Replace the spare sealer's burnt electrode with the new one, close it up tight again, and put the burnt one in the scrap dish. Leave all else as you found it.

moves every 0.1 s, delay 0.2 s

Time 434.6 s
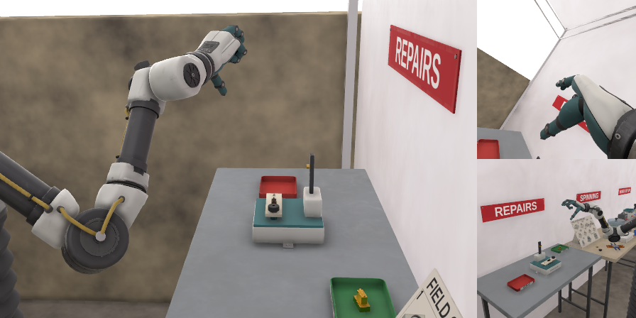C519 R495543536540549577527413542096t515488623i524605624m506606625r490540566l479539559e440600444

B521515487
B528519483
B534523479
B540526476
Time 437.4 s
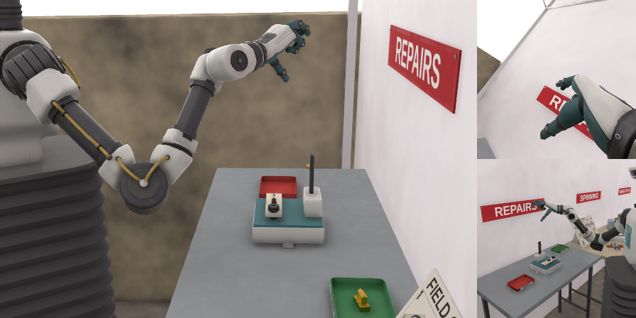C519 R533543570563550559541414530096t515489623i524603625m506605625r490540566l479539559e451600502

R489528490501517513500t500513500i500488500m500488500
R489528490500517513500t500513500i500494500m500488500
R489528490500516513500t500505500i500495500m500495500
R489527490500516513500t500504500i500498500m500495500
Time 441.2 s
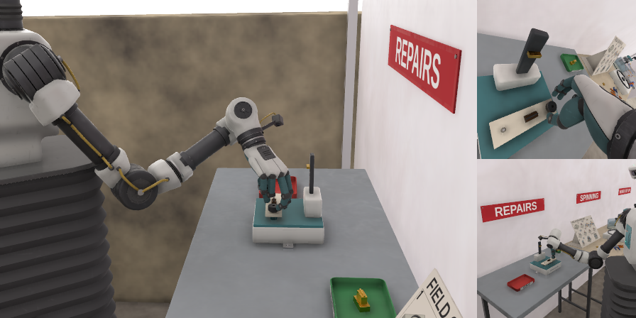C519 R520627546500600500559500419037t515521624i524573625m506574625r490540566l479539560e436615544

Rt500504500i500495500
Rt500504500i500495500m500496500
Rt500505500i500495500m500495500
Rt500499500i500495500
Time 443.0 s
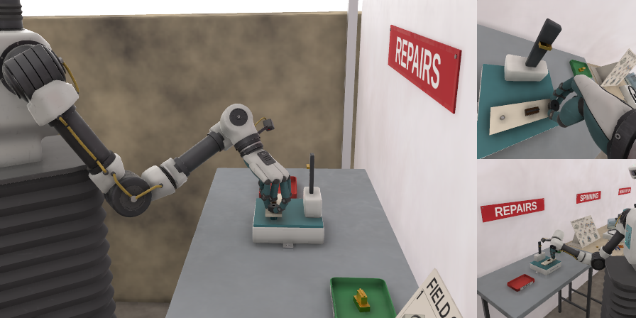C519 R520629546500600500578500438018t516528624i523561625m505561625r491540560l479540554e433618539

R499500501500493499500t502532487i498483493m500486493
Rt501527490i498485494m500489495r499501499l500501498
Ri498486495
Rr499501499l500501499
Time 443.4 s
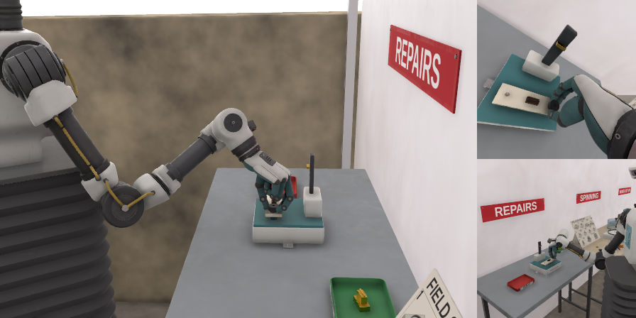C519 R520629546500600500594500467017t516528624i524561625m506561624r491541557l479541552e431619531

Rr500501499
Rt501520493i497489496m500491496
Rt500507499i499496499m500497499
Rt500499500i500501500m500501500r500499501
Rt500497500i501503500m500503500
Rt500496500i500505500m500505500
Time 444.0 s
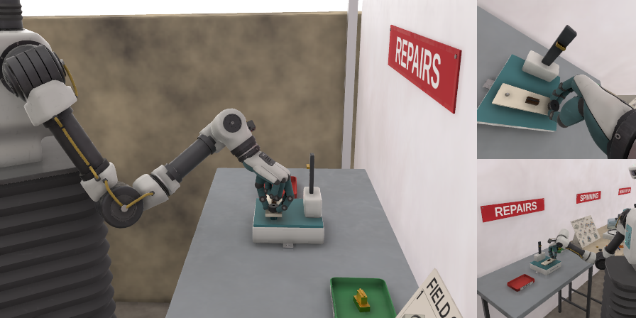C519 R520629546501600500594499467019t515527624i524561625m506561625r490542556l478542551e430620530

Rt500493500i500511500m500510500r500500503l500500503
Rt500495500i499509500r500499504l500499504
Rt500498500m500505500r500501505l501498506
Rt500501500i499501500r500499505l500499503
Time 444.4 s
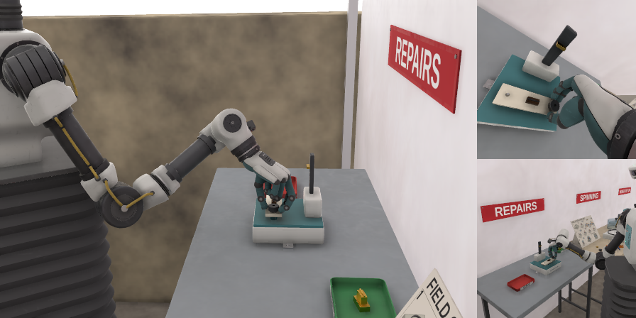C519 R520629546501600500594499467032t515521624i525569625m506569625r490541558l478542552e430620530

Rr500500504
R499499500500503500500r500499503l500500502
R500500500500516500500r500500502
R500500500500529500500r500500502
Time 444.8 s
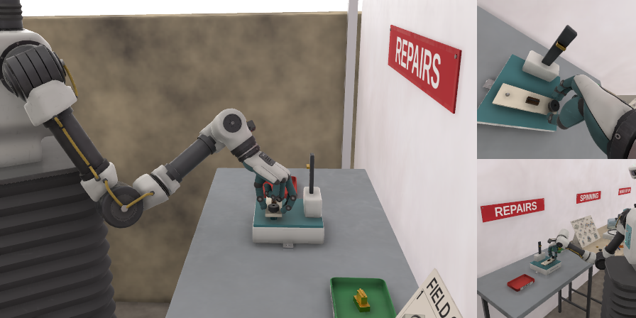C519 R520629546501600500594499467036t515521624i524572625m506572625r490540564l478540556e430620530

R503500499500526500500l500500501
R505499494
R504499487l500499501
R502499482l501499501
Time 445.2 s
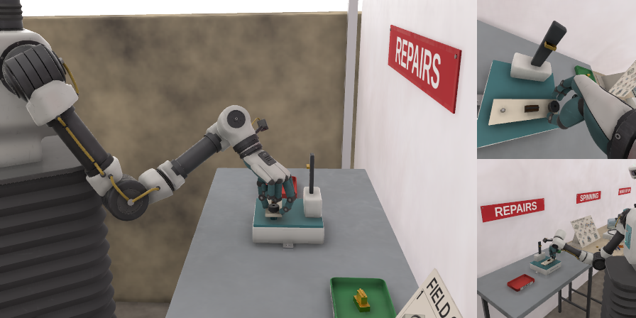C519 R521629546501600500581500441035t515521624i523572625m506572625r490540566l478540558e432618537

R506500480t498505499
R513500482t498509499
R520500492t500512499
R521499504500500500500t503512499
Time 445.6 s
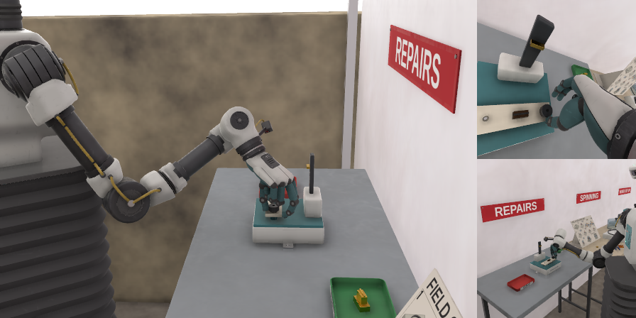C519 R522629540500600500580500440043t513514625i523572625m506572625r490540566l479539559e434618532

R516499516t505508499
R507500522t504502500
R494500521t502498501
R484499515t500496501
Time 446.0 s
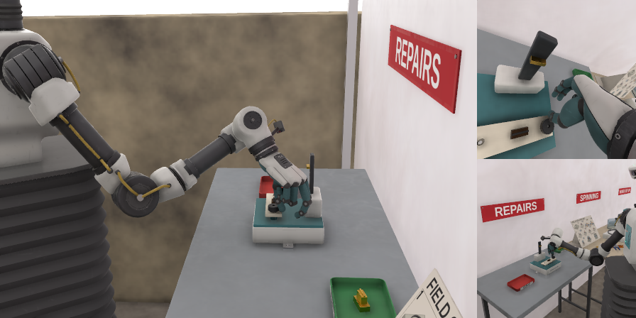C519 R530629541500600500580500440030t515527623i523572625m506572625r490540566l479539559e439614533

R479500505t499495501
R478501496
R483501486t494492500
R490501480t491494500
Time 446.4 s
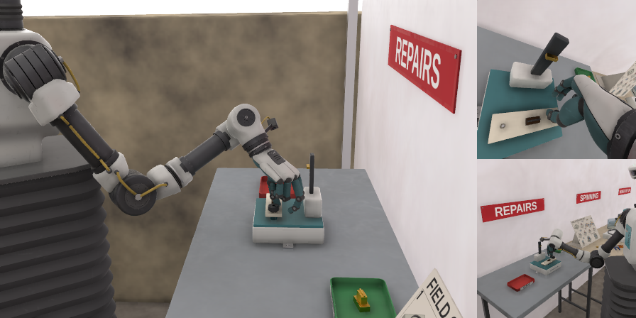C519 R525629546501600501580500440031t520526624i523572625m506572625r490540566l479539559e437615538

R502500477t489499499
R513499481t491505499
R520499491t496508499
R521500503t500508500
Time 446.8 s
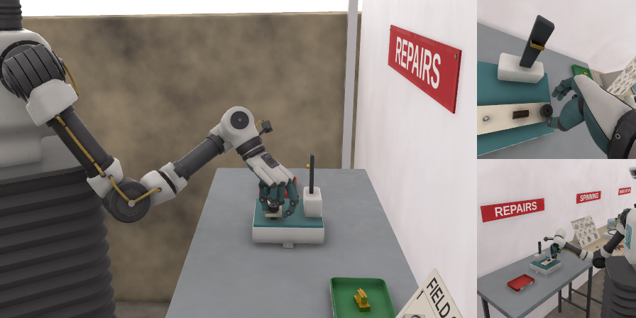C519 R522629540500600500580500440043t512513624i523572625m506572625r490540566l479539559e434618532

R515500515t502506500
R506500522t505504500
R494500522t506501500
R484500517t506497501
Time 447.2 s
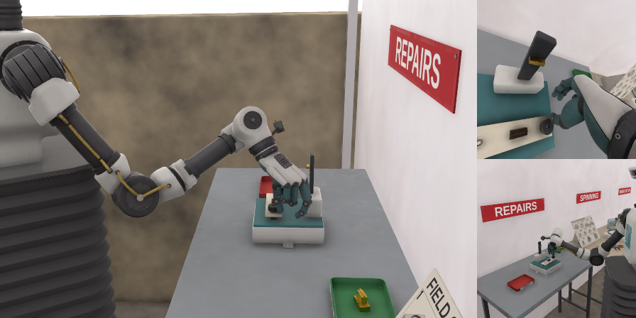C519 R530629540500600500580500440031t509525623i523572625m506572625r490540566l479539559e440614532

R478501506t504494501
R477501497t501491502
R482501487t496489502
R489502480t492490502
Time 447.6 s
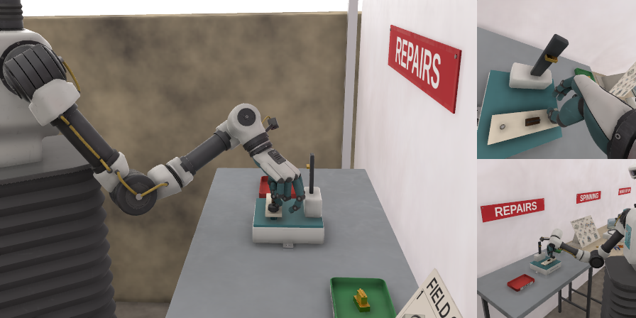C519 R525628546501600501580500440028t521529623i523572625m506572625r490540566l479539559e437615538

R501501477t489494501
R511501479t488503499
R519500490t491510499
R521500502t497513499
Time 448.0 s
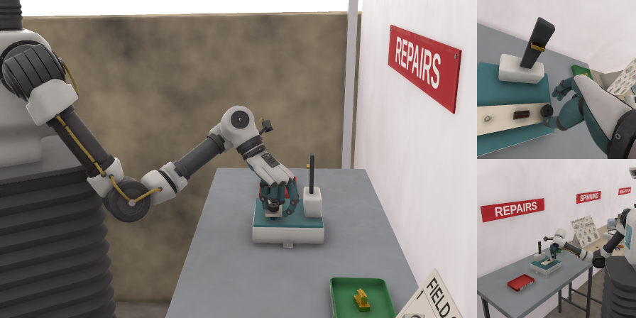C519 R523629540500600501580500440048t516509625i523572625m506572625r490540566l479539559e435617532

R516499515t502512499
R507499522t505507500
R494500522t507502500
R484501517t507497501
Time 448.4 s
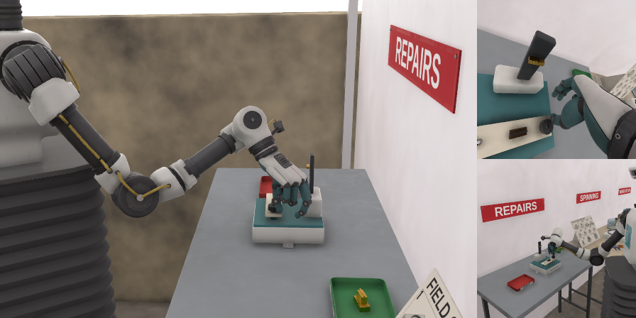C519 R529629540500600500580500440032t508525623i523572625m506572625r490540566l479539559e439614532

R478501506t505494501
R477501497t501490502
R482501487t497488502
R489502480t492489501
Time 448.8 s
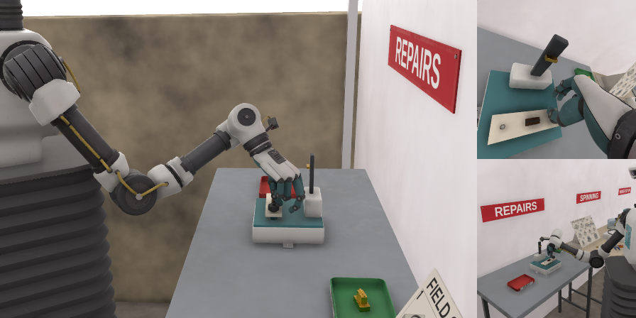C519 R525628546501600501580500440027t521530623i523572625m506572625r490540566l479539559e437615538

R501501477t489493501
R511501479t488502500
R519500490t491510499
R521499502t496514499
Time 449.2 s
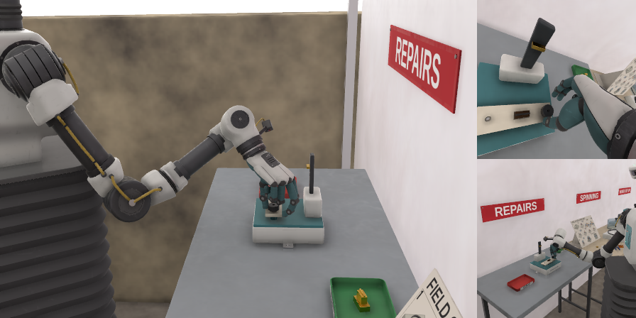C519 R523628540500600501580500440048t516508625i523572625m506572625r490540566l479539559e435617533

R516499515t502514499
R508499521t507511499
R495500522t509505500
R484501518t508499501
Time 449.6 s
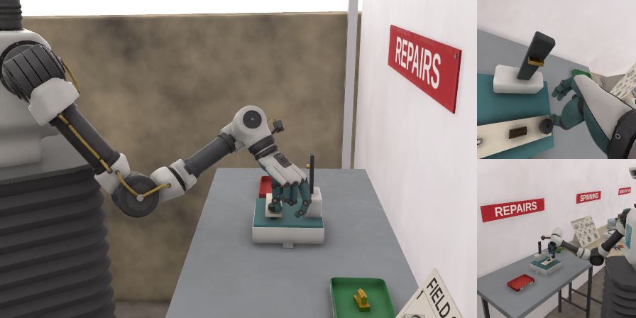C519 R529628540500600500580500440032t506525623i523572625m506572625r490540566l479539559e440614532

R473501510t505496501
R469502504t502491502
R476502500t498488503
Rt494489502
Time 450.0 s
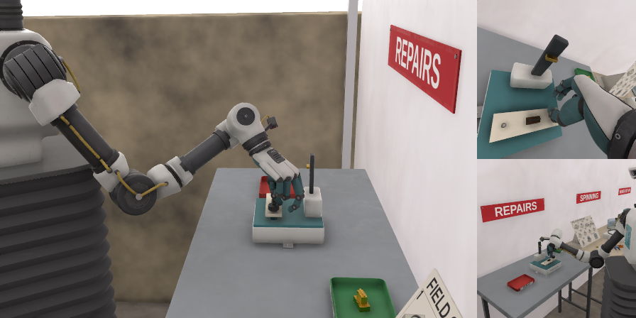C519 R524628547501600501580500440025t520532622i523572625m506572625r490540566l479539559e437615539

R497500499t496495501
Rt498499500
hold
hold
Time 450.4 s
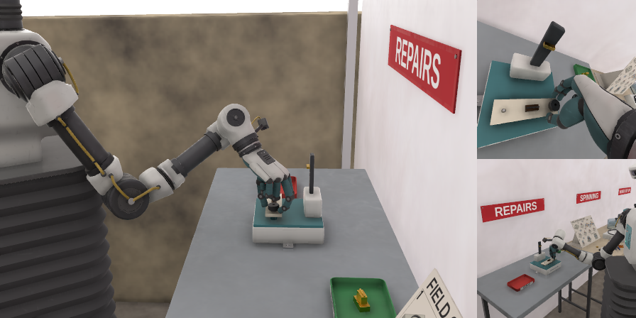C519 R520629546500600500580500440037t516520625i523572625m506572625r490540566l479539559e433618538

R503499497
R507499493
R506499487
R502499483
R505499480t499506499
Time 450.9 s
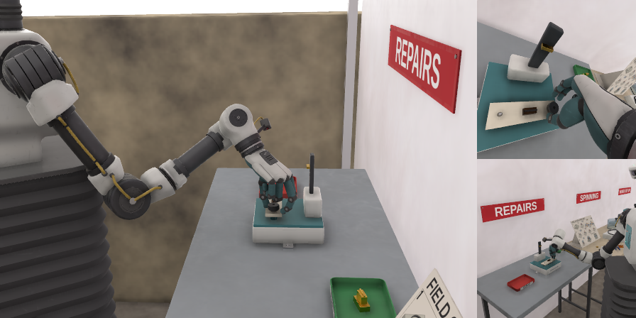C519 R522628545500600500580500440038t516519625i523572625m506572625r490540566l479539559e434617537

R513500482t498510499
R520500492t499513498
R522500504t503513498
R516499516t504509499
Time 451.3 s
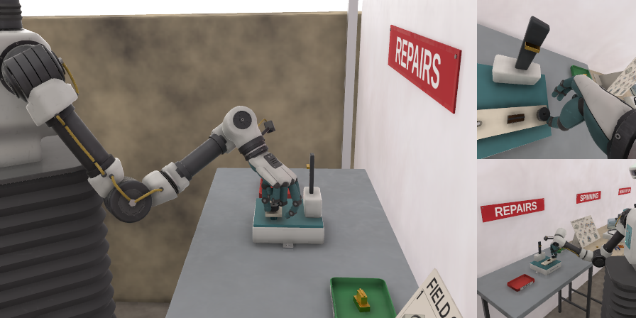C519 R524628538500600500580500440040t511516625i523572625m506572625r490540566l479539559e436617530

R507499522t504503500
R494499521t501498501
R484500515t500495501
R479500505
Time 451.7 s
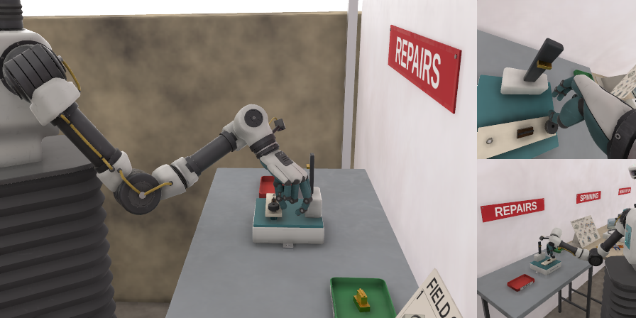C519 R530628543500600500580500440030t515527623i523572625m506572625r490540566l479539559e440614535

R478501496t497493501
R483501486t495492501
R490501480t491493501
R502501477t489498500
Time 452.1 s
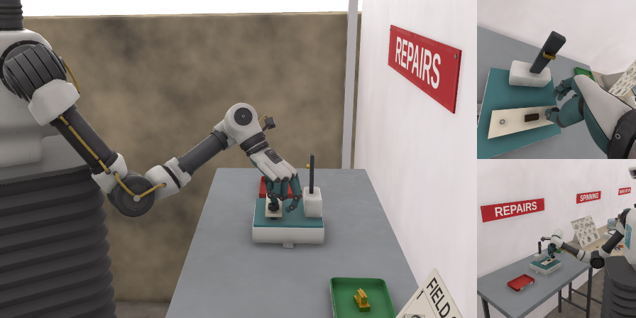C519 R523628546501600501580500440033t523524624i523572625m506572625r490540566l479539559e436616538

R512501480t490505499
R520500491t495509499
R521499503t500510499
R515499515t502508499
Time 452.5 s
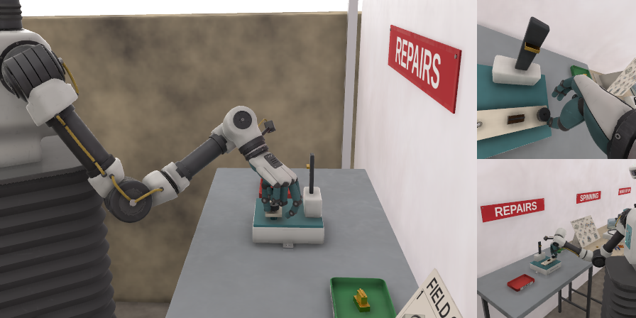C519 R524628538500600500580500440042t510515625i523572625m506572625r490540566l479539559e436617531

R506500522t505505500
R494500522t506501500
R483501517t506497501
R473501510t504494501
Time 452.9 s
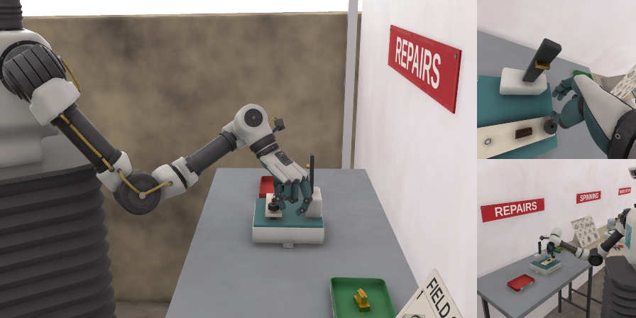C519 R530628543500600500580500440029t511528623i523572625m506572625r490540566l479539559e440614535

R469502504t501491502
R476502500t497489502
Rt495492501
Rt497498500
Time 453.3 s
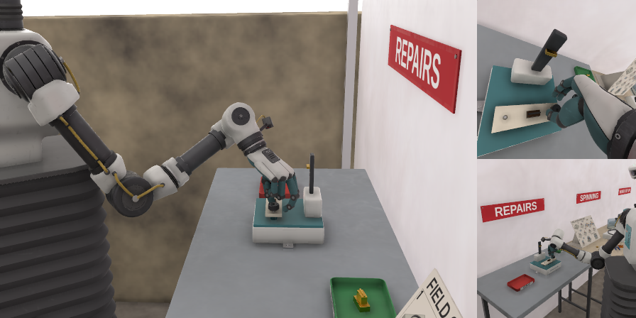C519 R521628547500600500580500440033t519524624i523572625m506572625r490540566l479539559e435617539

Rt499501500
hold
hold
Rt500512500i500488500m500489500
Rt500512500
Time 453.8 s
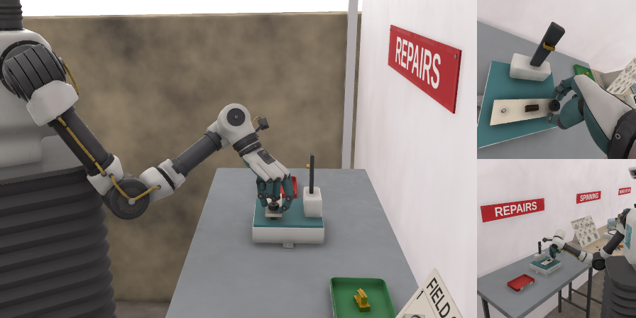C519 R520628546500600500580500440036t515521624i523572625m506572625r490540566l479539559e433618538

Rt500509500i500492500m500492500
Rt500506498i500499499m500500499r500500499
Rt501514495i499496497m500496497r500500497l500500498
Rt502522492i498492497m500492496
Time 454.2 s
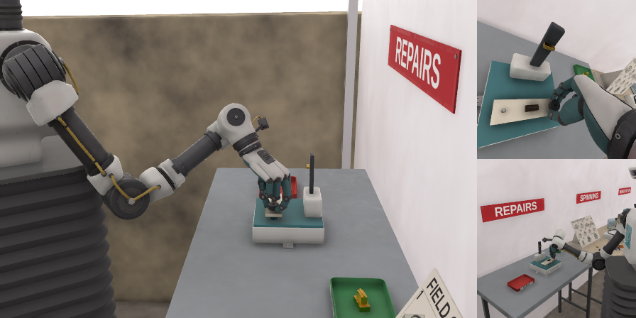C519 R520628546500600500580500440021t515528625i524563626m506564626r490540566l479539559e433618538

Ri498491497m500491496r500500497l501500497
Rt502522492i499490497m500490496r500500497
R500499500500489500500t502521493r500500497l501501498
R500499500500470500500r500500497l500500498
R500497500500461499500r500500497l500500498
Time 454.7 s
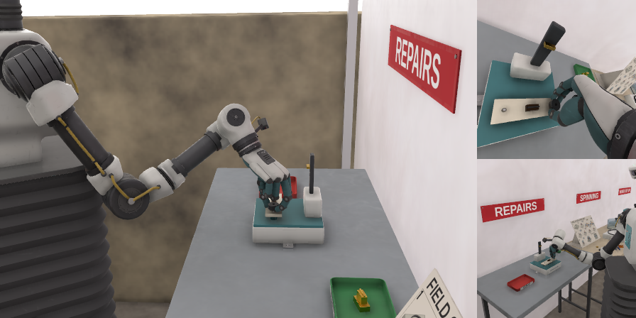C519 R520628546500600500580500440019t515530624i523563625m506564624r490540563l479539557e433618538

R499495500500466499500
R500495501500479499500t501522492r500501497l500501498
R500495501
hold
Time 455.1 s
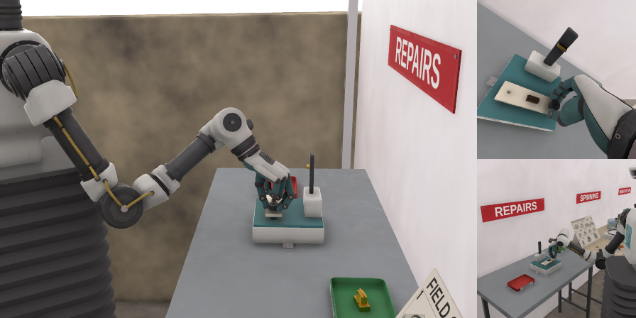C519 R520628546500600500597500475018t516530624i524563625m506563624r491540559l479539554e431620528

Rr499501498l500501498
hold
R499500501500500500500
Rr500502499
hold
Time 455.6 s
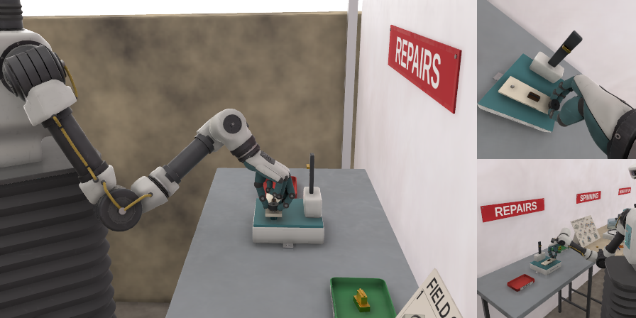C519 R520628546500600500599500484018t516530624i524563625m506564625r490541556l478541551e431620525

hold
Rt501518494i498492497m500492497
Rt500508498i499497499m500497499
Rt500499500i500501500m500501500r500499500
Rt500497500i500503500m500503500
Rt500496500i500504500m500504500
Rt500493500i500507500m500507500r500500503l500500502
R499500500r500499504l500499503
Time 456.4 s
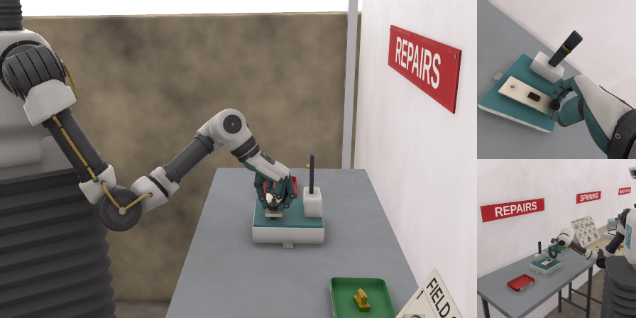C519 R520628546500600500599500484022t516528624i524565625m506566625r490542556l478541551e431620525

R499500500t500496500m500503500r500498507l501498506
R499500500500501500500l500499504
R499498501500510499500r500500504
R500497501500523499500r500500503l500500502
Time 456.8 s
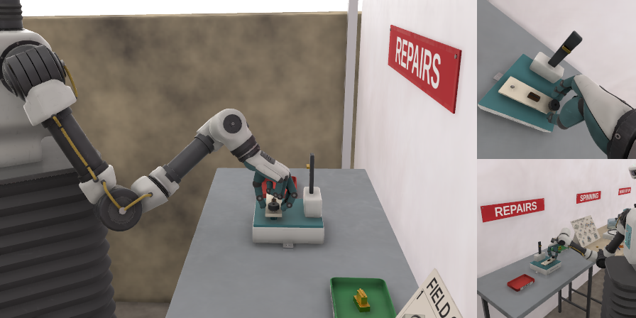C519 R520628546500600500599500484035t515522624i524571625m506572625r490541560l478540554e431619525

R500497501500533500500
R500499501500536500500r500500502
R503501498500526500500t500501500l500500502
R507503494
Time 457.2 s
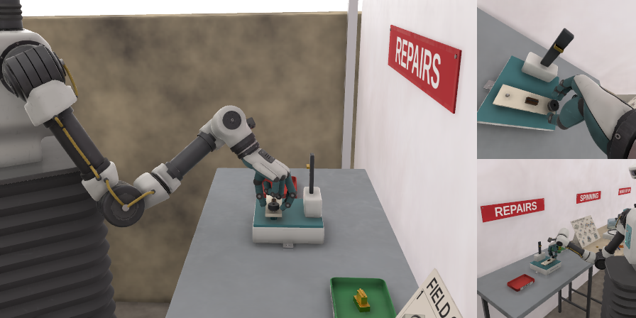C519 R520627546500600501592500460035t515521624i524571625m506572625r490540565l478540558e431619533

R506503487
R502502483
R504501480499500500500
R511501481t497509499
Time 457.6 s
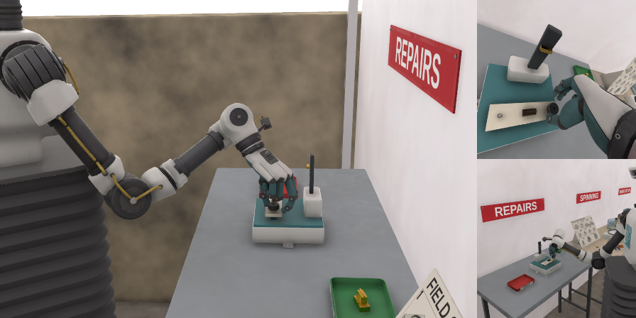C519 R522628544500600501580500440039t516518625i524571625m506572625r490541566l478540559e434617536

R519500490t501510499
R522500502t503508499
R516499514t503504500
R508500521t502501500
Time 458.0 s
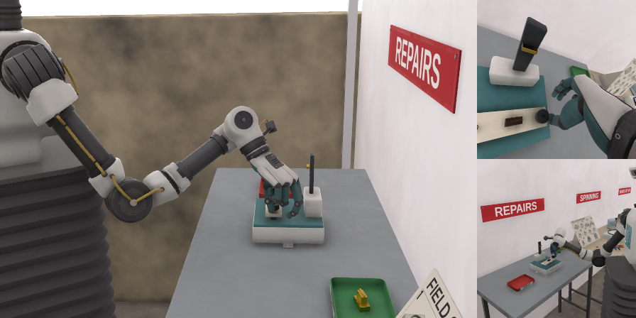C519 R525628537500600500580500440034t513522624i524571625m506572625r490541566l478540560e437616530

R496500521t501497501
R486500517
R475500510
R470501504t498497500
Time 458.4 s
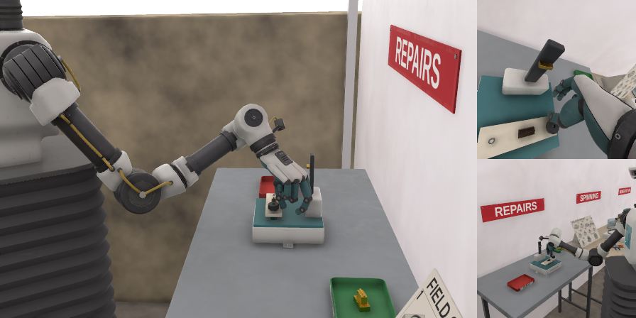C519 R530628544500600500580500440031t515525624i524571625m506572625r490541566l478540560e440614537

R476500500t496497500
hold
R497500500t499500500
Rt501501500
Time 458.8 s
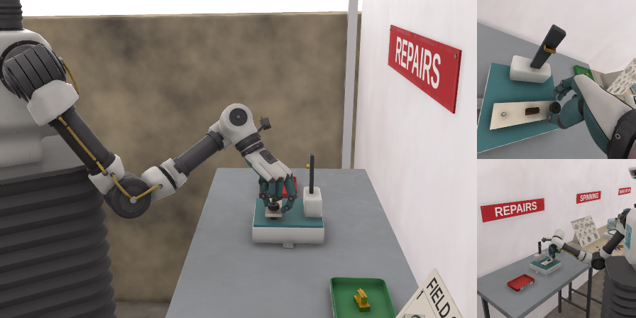C519 R520628546500600500580500440035t515522624i524571625m506572625r490541566l478540560e433618538

Rt501501500
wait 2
Rt500510500i500491500m500491500
Rt500512500i500489500m500489500
Rt500511500i499489500m500489500
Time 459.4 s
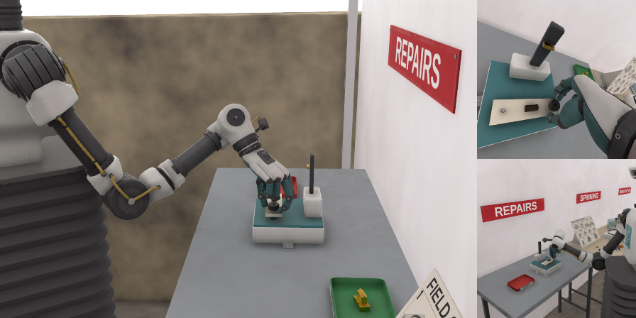C519 R520628546500600500580500440035t515522624i524571625m506572625r490541566l478540560e433618538

Rt500504498i499500499m500500499
Rt501513495i499498498m500497497r500500498l501500498
Rt502522492i499494497m499493496r500500497
Ri499493498l501500497
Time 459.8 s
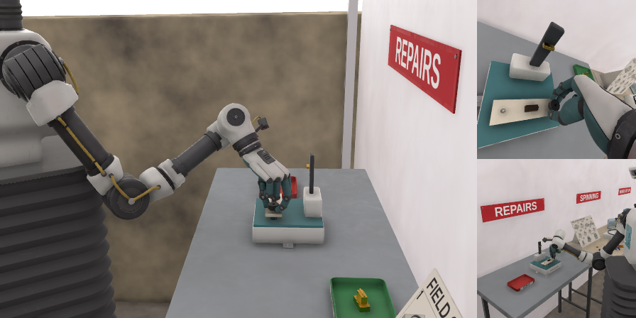C519 R520628546500600500580500440021t515527625i524563626m506564626r490541566l478540560e433618538

Rt502521494i498491498m499491497r500500497
R500499500500492500500t502521493m500490496r500500497l501500498
R500499500500474500500l500500498
R500498500500462500500i499491497r500500497l500500498
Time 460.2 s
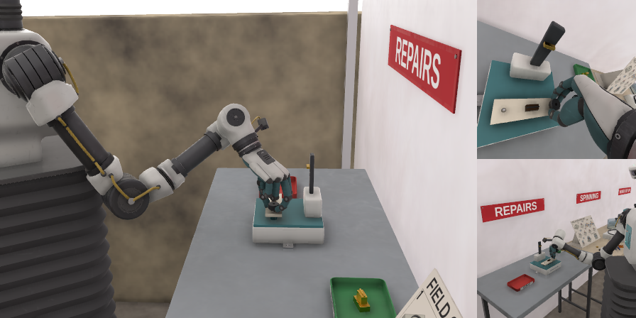C519 R520628546500600500580500440019t515530624i524564625m506565624r490540563l479540557e433618538

R499496500500464499500l500500498
R499495500500476499500
R500497501500488499500t501521493r499501497l500501498
R500498501
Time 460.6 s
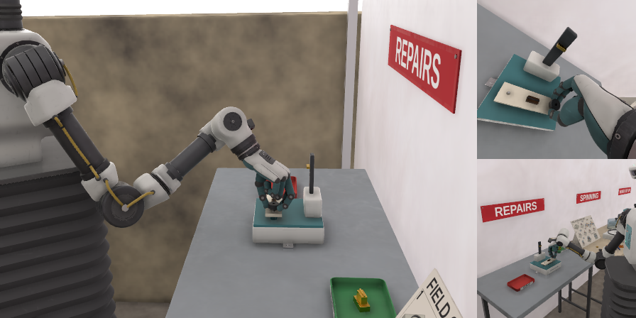C519 R520628546500600500597500474019t515530624i524563625m506564624r491540559l479540554e431619529

hold
Rr500501499l500501498
hold
R500495500
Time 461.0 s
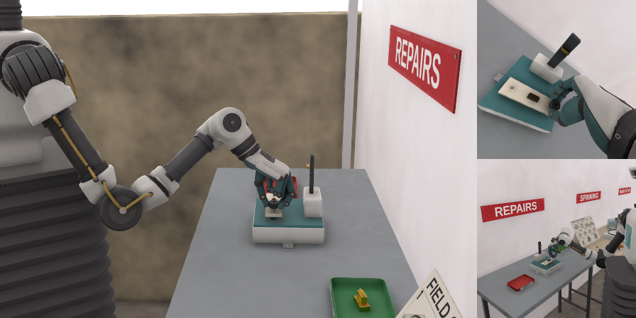C519 R520627546500600500599500484019t515530624i524563625m506564624r490541557l478541552e431619525

R500490499500500500500r500502499
R499488490
R497492478500501500500
R495507466
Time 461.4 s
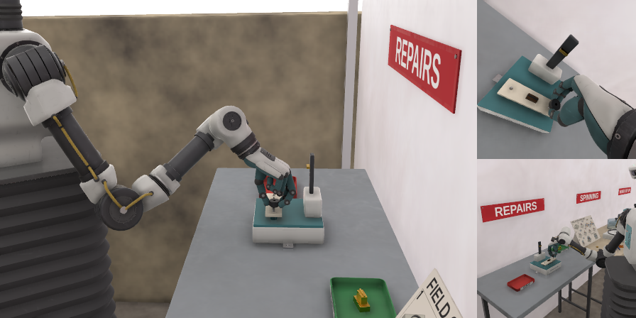C519 R520625546500600500599500484019t515530624i524563625m506564624r490542556l478541551e432619525

R495523460500501500500
R495536457500501500500
R495540458500502500500
R495540464
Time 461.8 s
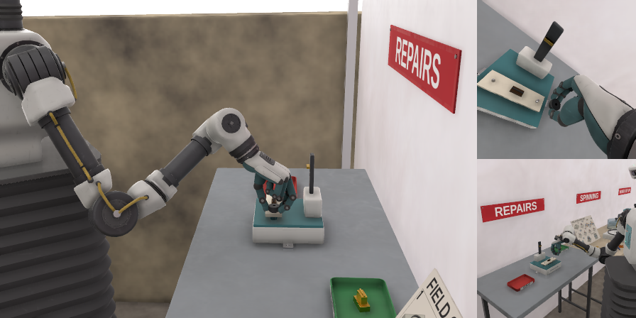C519 R519627535500600500599500483019t515530624i524563625m506565624r490543556l478542551e430617509

R496537473
R498529484
R499519493
R500508499
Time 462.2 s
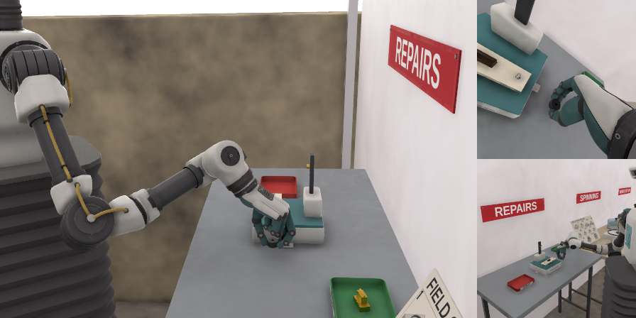C519 R517642521500600500598500481019t515530624i524563625m506565624r490543556l478542551e423613490

hold
hold
Rt501517495i499493498m500492497
Rt500507498i500497499m500497499
